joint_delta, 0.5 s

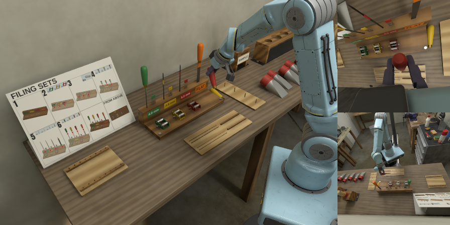R joints 3 17 -34 118 40 33 -52, 501 -224 212, 48 -8 -87, -44 -89 -15, 25. Torso joints 478. Camera 260 765 819, 31 -71 -63, -92 -39 -1

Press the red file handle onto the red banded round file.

R592486660445770377237475
